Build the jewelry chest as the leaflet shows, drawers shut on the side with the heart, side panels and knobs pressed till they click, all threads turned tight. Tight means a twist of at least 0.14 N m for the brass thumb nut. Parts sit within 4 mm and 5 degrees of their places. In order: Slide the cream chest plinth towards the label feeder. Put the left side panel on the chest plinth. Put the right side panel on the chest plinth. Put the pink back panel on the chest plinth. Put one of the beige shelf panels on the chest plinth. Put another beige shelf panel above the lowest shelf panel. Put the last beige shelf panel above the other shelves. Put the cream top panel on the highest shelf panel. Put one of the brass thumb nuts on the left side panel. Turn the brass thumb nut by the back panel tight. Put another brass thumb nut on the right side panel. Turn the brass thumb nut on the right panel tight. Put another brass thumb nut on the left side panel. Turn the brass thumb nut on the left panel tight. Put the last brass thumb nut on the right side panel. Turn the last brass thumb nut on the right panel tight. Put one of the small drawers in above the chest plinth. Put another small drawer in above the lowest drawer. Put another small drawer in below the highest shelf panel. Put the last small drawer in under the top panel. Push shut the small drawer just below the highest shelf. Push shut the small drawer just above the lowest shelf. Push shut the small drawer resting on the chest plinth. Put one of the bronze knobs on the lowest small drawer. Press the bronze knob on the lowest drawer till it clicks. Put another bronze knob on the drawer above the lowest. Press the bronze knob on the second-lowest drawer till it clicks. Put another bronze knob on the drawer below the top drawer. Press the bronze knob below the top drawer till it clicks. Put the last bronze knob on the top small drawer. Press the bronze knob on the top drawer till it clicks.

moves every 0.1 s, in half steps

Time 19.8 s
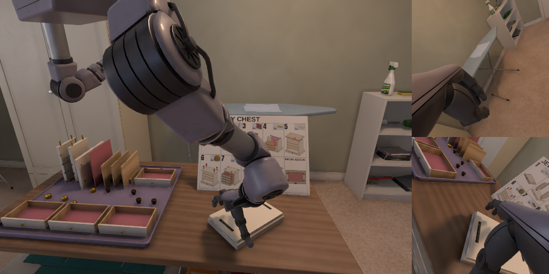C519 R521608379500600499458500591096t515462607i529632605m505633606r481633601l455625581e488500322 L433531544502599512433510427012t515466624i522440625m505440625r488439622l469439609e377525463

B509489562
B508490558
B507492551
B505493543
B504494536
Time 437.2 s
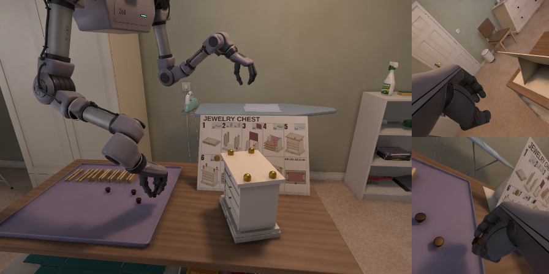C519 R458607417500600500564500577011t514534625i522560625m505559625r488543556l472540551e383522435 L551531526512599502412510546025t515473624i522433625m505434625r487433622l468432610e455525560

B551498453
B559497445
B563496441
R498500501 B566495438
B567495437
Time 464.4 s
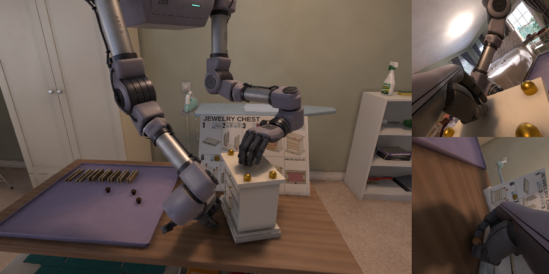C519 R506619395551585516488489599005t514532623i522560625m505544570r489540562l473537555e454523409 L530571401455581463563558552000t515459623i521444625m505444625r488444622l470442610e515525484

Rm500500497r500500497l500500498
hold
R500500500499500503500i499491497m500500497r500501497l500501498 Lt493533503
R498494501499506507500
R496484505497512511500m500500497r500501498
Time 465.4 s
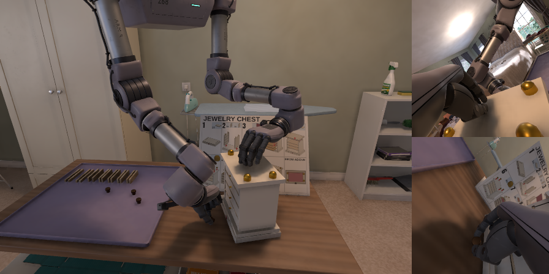C519 R504615395533595502513493599005t514532624i522560625m505545563r488542556l472539551e449525421 L530571402455581463563558552000t516459623i521444625m505444625r488444622l470442610e515525484

R493492504498528526500r500501500l500501499
R493492504500526525500
R493494504503526526500 Lt493532502
R494494501504528525500
R494496501506528524500 Lt493531503
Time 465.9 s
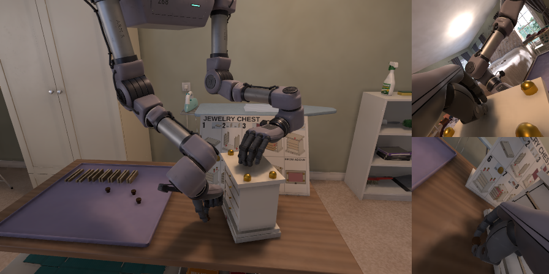C519 R501613395509600498539498592005t514532624i522560625m505545563r488543556l472540550e449525426 L530571401455581463563558552000t516460622i521444625m505444625r488444622l470442610e515525484

R491498500507526526500
R493498499507526526500
R493500499509528525500
R493502499511528524500
R492502498511528524500
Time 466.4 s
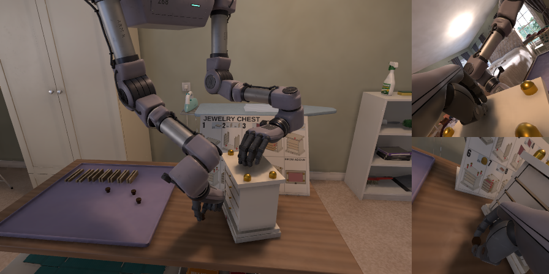C519 R498613396487599507561503579005t514532624i522560625m505545563r488543556l472540550e451524425 L530571401455581463563558552000t515460622i521444625m505444625r488444622l470442610e515525484

R492504498512526523500
R490506498513526520500
R492506498513528520500 Lt494531505
R490506498516528521500 Lt494530505
R489508497518528520500 Lt494529504
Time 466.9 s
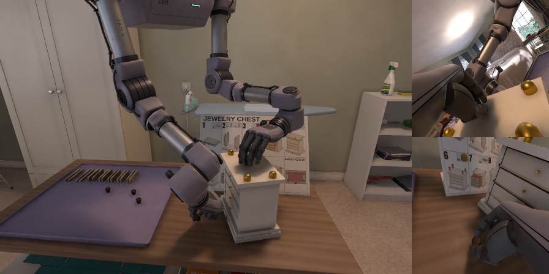C519 R495614396471593524578508563005t514532624i522560625m505545563r488543556l472540550e452524419 L530571402455581463563558552000t516459623i521444625m505444625r488444622l470442610e515525484

R486508496518528517500t503509498
R487510498518526517500 Lt494531503
R489510497520526516500
R489510497519526515500 Lt494531504
R489512497516522512500
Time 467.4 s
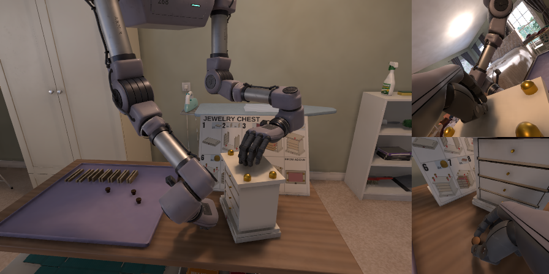C519 R492616395466581548589512543005t515532624i522560625m505545563r488543556l472540550e453524409 L530571401455581463563558552000t516459623i521444625m505444625r488444622l470442610e515525484

R493514499511516508500
R496514500 Lt493532503
R498512501
R500506500500500500500
hold
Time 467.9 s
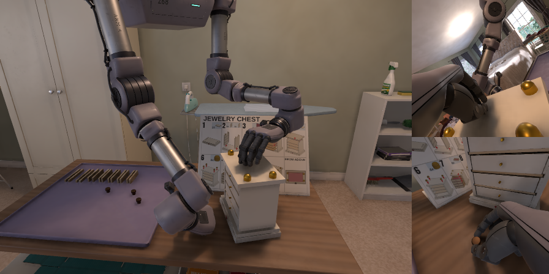C519 R491619395467577554592513538005t515532624i522560625m505545563r488543556l472540550e455522403 L530571401455581463563558552000t516459623i521444625m505444625r488444622l470442610e515525484

hold
Lt493533504
Rt502507498i500493498
Rt501502499i500498499
Rt500499500i500501500
hold
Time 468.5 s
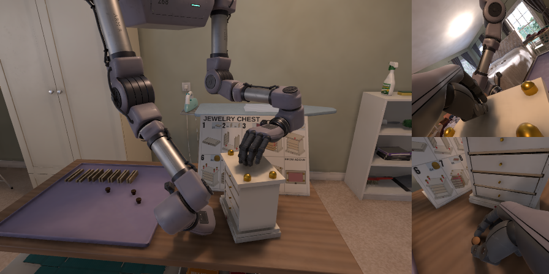C519 R491619395466577554592513538007t515531624i522561625m505545563r488543556l472540550e455522403 L530571401455581463563558552000t516459624i521444625m505444625r488444622l470442610e515525484

Rt500499500
Rt500499500i500501500
Rt500497500i500503500 Lt493534502
Rt500493500i501507500m500499503r500499503l500499503
Rt500493500i501507500m500500506r500498506l500499504 Lt493533502
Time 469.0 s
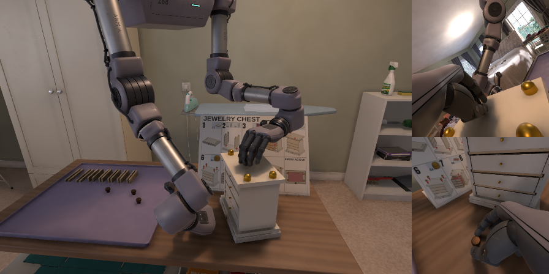C519 R491619395466577554592513538012t515528624i522565625m505544564r488543556l472540551e455522403 L530571401455581463563558552000t516459623i521444625m505444625r488444622l470442610e515525484

Rm500500506r500497507l500499504 Lt493532503
Rm500500506r500498506l500499505
Ri500501500m500499505r500499504l500499504
Rr500500503l500499504
R500496500m500500502
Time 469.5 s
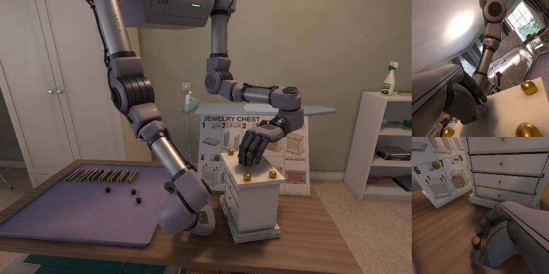C519 R491619395466577554592513538019t515523624i523570625m505543573r489540565l473538558e455522403 L530571401455581463563558552001t516460622i521444625m505444625r488444622l470442610e515525484

R502490499 Lt493532504
R503480494
R508466489
R510448485
R511440483
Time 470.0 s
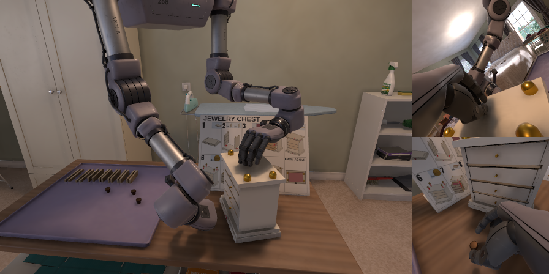C519 R492612393467577554592514538019t515523624i523570625m505544574r489540566l473538559e451524407 L530571401455581463563558552000t515460623i521444625m505444625r488444622l470442610e515525484

R508460489
hold
R501498502
Lt493531504
hold
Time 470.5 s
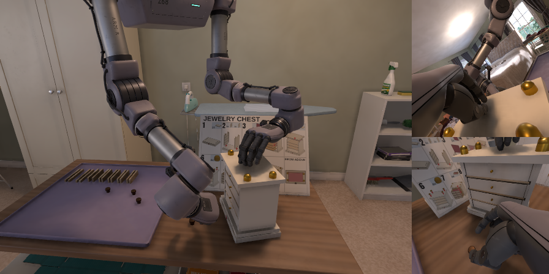C519 R493606392467577554592513538019t515523624i523570625m505544574r489540566l473538559e449524409 L530571401455581463563558552000t516459623i521444625m505444625r488444622l470442610e515525484

R498500501
Rt500498501i500502501m500500501
Rt500491502i501511503m500501512
Rt500480502i502519502m500509532
Rt500472499i503528499m500538546 Lt493532503
Rt500475497i502524497m500559537
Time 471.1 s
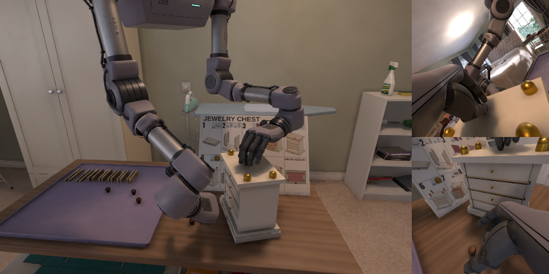C519 R493606392466577554592513538067t515499626i525596627m505565617r489540566l473538559e449524409 L530571402455581463563558552000t516459623i521444625m505444625r488444622l470442610e515525484

Rm500544518 Lt493533503
Rm500525501
Rm500511499
Ri500501500
hold
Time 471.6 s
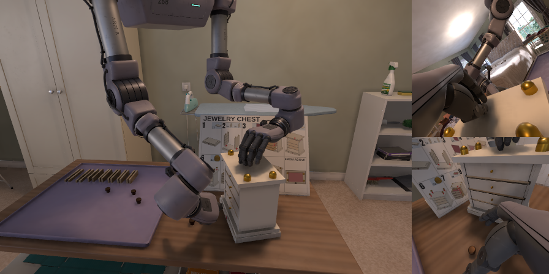C519 R493606392466577554592513538096t515488623i526606624m505606625r489540566l473538559e449524409 L530571401455581463563558552000t516459623i521444625m505444625r488444622l470442610e515525484

Rt500504501i500498501m500499500 Lt493534503
R499500503493500495500t500507501i499493501m500495500
R497498506483498489500t500510501i499491501m500492500
R493498513475496484500t500510500i499490500m500490500
R492498515472496481500t500511500i499491500m500490500
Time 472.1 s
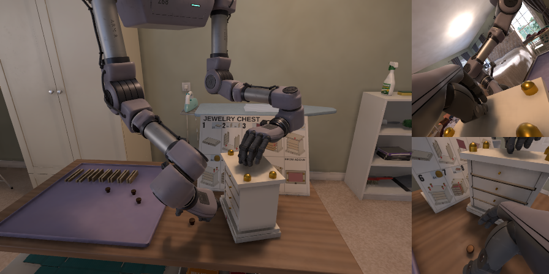C519 R492606392473586543592511538079t515501624i525594626m505596625r489540566l473538559e444525416 L530571401455581463563558552000t516459623i521444625m505444625r488444622l470442610e515525484

R492498515473498480500t500511500i499490500m500489500
R491500516473498480500t500511500i499490500m500489500
R491500516473496483500t500511500i499489500m500489500
R491500516473496483500t500511500i499489500m500489500
R492502515473496480500t500510500i499489500m500489500
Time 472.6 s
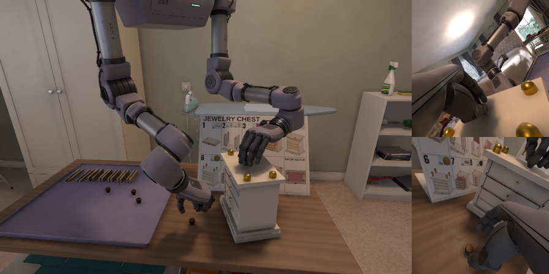C519 R491606395486597521592505538049t515516624i523579626m505581625r489540566l473538559e435525432 L530571401455581463563558552000t516459623i521444625m505444625r488444622l470442610e515525484

R490504515472498481500t500508500i500495500m500489500
R493508513475498484500t500502500i500495500m500495500
R496514509479498486500t500503500i500496500m500496500
R497514504485498490500t500502499i500496499
Rt501508499i500495499m500496499r500500498l500500498
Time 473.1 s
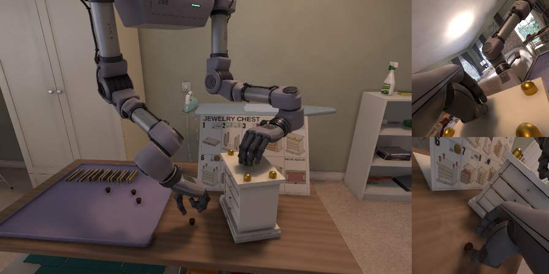C519 R490609397499600501592500540031t515524624i522569625m505570625r489540566l473538559e429522442 L530571401455581463563558552000t516459623i521444625m505444625r488444622l470442610e515525484

Rt501500500i500499500m500499500r500500501l500499500
Rt500499500i500501500r500500501l500500501
Rr500500501l500500501
R500508500
R498522501
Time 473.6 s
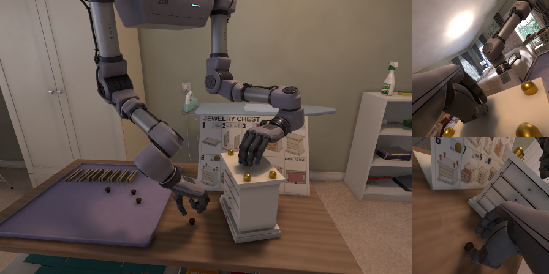C519 R490610397500600500592500540029t515525624i522569625m505569625r489540566l473537560e429522442 L530571401455581463563558552000t516459623i521444625m505444625r488444622l470442610e515525484

R498532501
R498532501
R500528500
R501522502
R501514502
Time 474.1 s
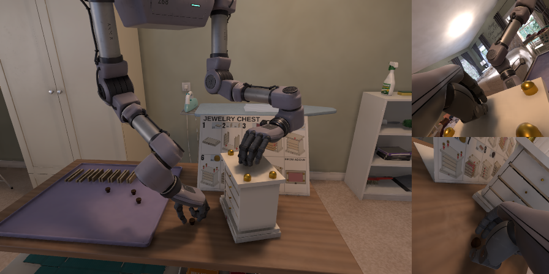C519 R489617397500600501592500540030t515524624i522569625m505569625r489540566l473537559e430523438 L530571401455581463563558552000t516459623i521444625m505444625r488444622l470442610e515525484

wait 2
Rt500499500i500501500
Rt500503500i500498500m500496500
Rt500504500i500496500m500495500
Rm500495500
Rt500503500i500496500m500495500
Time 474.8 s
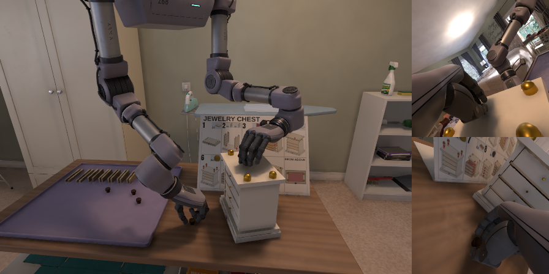C519 R490618397500600500592500540023t515528624i522566625m505564625r489540566l473537559e431523438 L530571401455581463563558552000t516459623i521444625m505444625r488444622l470442610e515525484

Rt500503500i500496500m500495500
Ri500496500m500495500
Rt500503500i500496500m500495500
Rt500503500i500496500m500495500
Rt500503501i500496501m500495500
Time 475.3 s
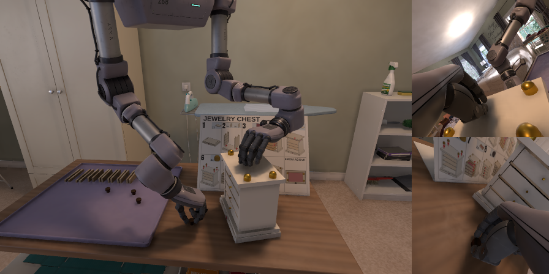C519 R490618397500600500592500540013t515531624i522560625m505557626r489540566l473537559e431523438 L530571401455581463563558552000t516459623i521444625m505444625r488444622l470442610e515525484

Rt500498500i500496500m500500499
Rt500503499i500499499m500498498
Rt500508498i500498499m500496498r500500498l500500498
Rt500510498i500499499r500500497
Rt501508498i500498499r500500497l500500497
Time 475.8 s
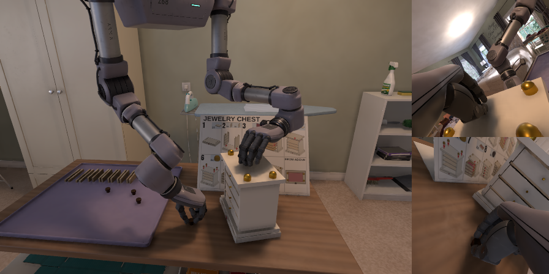C519 R490618397500600500592500540011t515532624i522559625m505556625r489540564l473538558e431523438 L530571401455581463563558552000t516459623i521444625m505444625r488444622l470442610e515525484

Rt501508498i500496499m500495498r500500497
Rr500500497l500500498
Rr500500497l500500498
hold
Rm500495498r500501497l500501498
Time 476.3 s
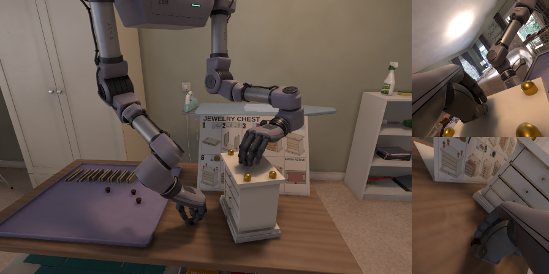C519 R490618397500600500592500540010t515532624i522559625m505556625r489540560l473538555e431523438 L530571401455581463563558552000t516459623i521444625m505444625r488444622l470442610e515525484

R500492500
R500476500504504503500r500501498l500501498
R502474499512510505500
R504484498521518509500r500501498l500501498
R504494495526522511500
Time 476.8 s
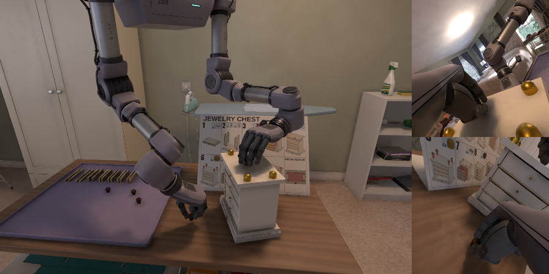C519 R490613397496599511595501531010t516532624i522559625m505556625r488542557l472539552e430523438 L530571401455581463563558552000t516459623i521444625m505444625r488444622l470442610e515525484

R507496496529524512500
R505498497528524514500
R507498496528524514500
R505496497528522514500 Lt493534503
R505496497525522514500
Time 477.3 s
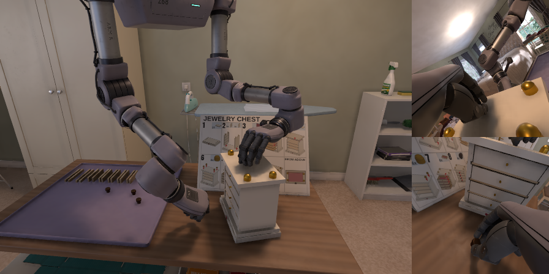C519 R491612397489592538599507511010t516532624i522559625m505556625r488542556l472539551e433525430 L530571401455581463563558552000t516459623i521444625m505444625r488444622l470442610e515525484

R506498499525522514500
R506498499526524515500
R505496497526524515500
R504498500526524515500
R504498500525522516500
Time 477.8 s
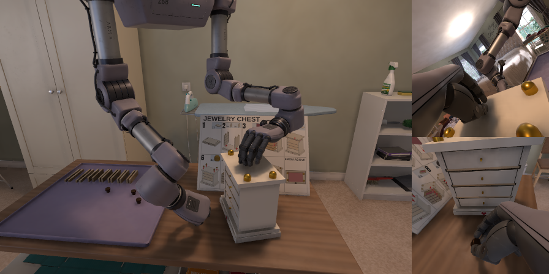C519 R493611398488578561598521493010t516532624i522559625m505556625r488542556l472539551e435526423 L530571401455581463563558552000t516459623i521444625m505444625r488444622l470442610e515525484

R505498497526522518500
R505496497526522518500
R505496497525524516500
R504498500523524517500
R504498500524524519500
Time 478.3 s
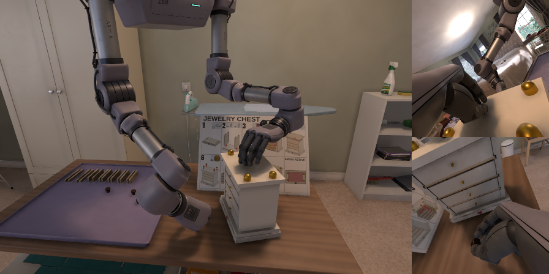C519 R494610398491561579590539480010t516532624i522559625m505556625r488542556l472539551e438526417 L530571401455581463563558552000t516460623i521444625m505444625r488444622l470442610e515525484

R504496500524522519500
R502496499524522519500
R504498498523522517500
R504498500524524519500
R504496503524522519500
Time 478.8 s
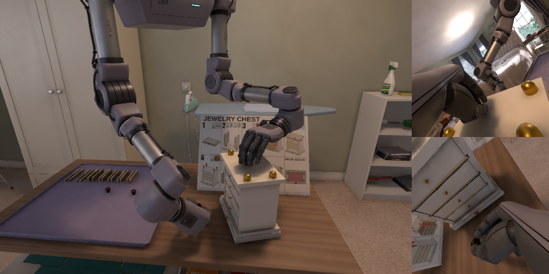C519 R495608398501541591576559473010t516532624i522559625m505556625r488542556l472539551e439525413 L530571401455581463563558552000t516460623i521444625m505444625r488444622l470442610e515525484

R503496501524522519500
R504496498524524519500
R504496500523524522500
R503498501523522522500 Lt492534503
R503498501522522520500
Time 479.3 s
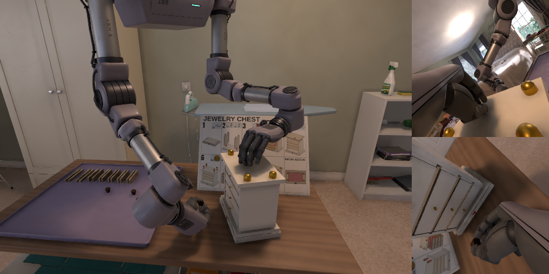C519 R497606398515521597558578474010t516532624i522559625m505556625r488542556l472539551e440525410 L530571401455581463563558552000t516459623i521444625m505444625r488444622l470442610e515525484

R503496501522522520500
R504496503522522520500
R504496503522522520500
R503496501523522522500
R503496501523524522500
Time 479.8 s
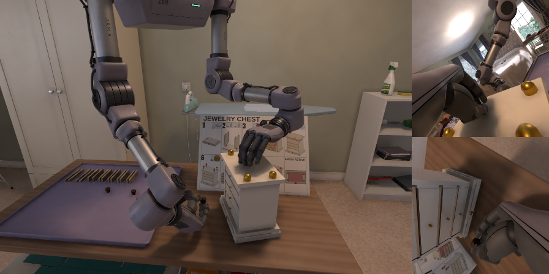C519 R498604398532506594537591482010t516532624i522559625m505556625r488542556l472539551e439525409 L530571401455581463563558552000t515459623i521444625m505444625r488444622l470442610e515525484

R504494503523524522500
R502496504522522520500 Lt493535503
R504496503522522520500
R504496503523522522500
R505496504523522522500
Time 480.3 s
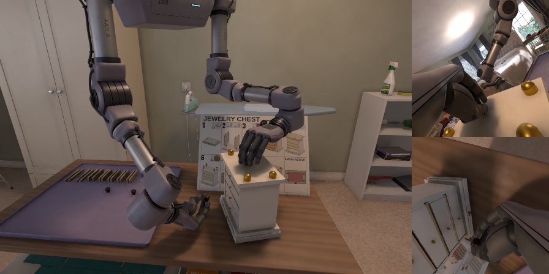C519 R500603398549496587517598495010t516532624i522559625m505556625r488542556l472539551e437525410 L530571401455581463563558552000t516460623i521444625m505444625r488444622l470442610e515525484

R506498503522524520500
R506500503522524520500
R504502503522522520500
R504504503522522520500
R504508503522524520500
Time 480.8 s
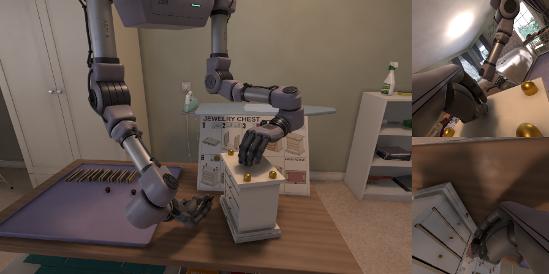C519 R502603398568491573500599513010t516532624i522559625m505556625r488542556l472539551e436525411 L530571401455581463563558552001t516460623i521444625m505444625r488444622l470442610e515525484

R503508505524524519500
R502510504524524519500
R502510504524522519500
R502512504524522519500
R502512504524524519500
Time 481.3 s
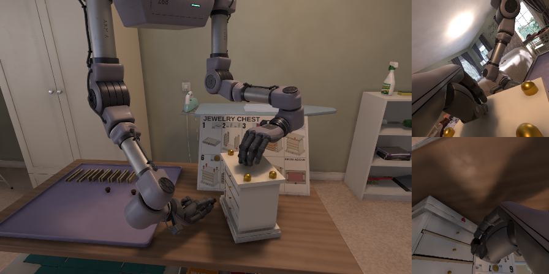C519 R503605398583490554488593536010t516532624i522559625m505556625r488542556l472539551e435525412 L530571401455581463563558552000t516460623i521444625m505444625r488444622l470442610e515525484

R501512502524524519500
R501512502526522518500
R501514502525522516500
R502514504525524516500
R500514504526524518500
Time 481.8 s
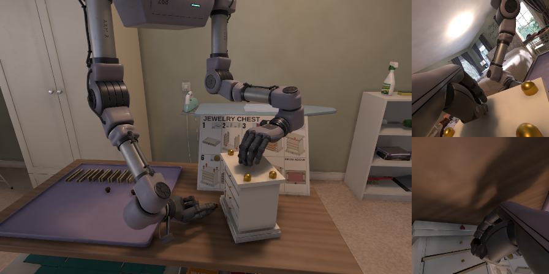C519 R504609398595495531484578561010t516532624i522559625m505556625r488542556l472539551e435525412 L530571401455581463563558552000t516460623i521444625m505444625r488444622l470442610e515525484

R503512505526522515500
R507510505525518512500
R516508505519516510500
R516506505513510507500
R509502504506504503500
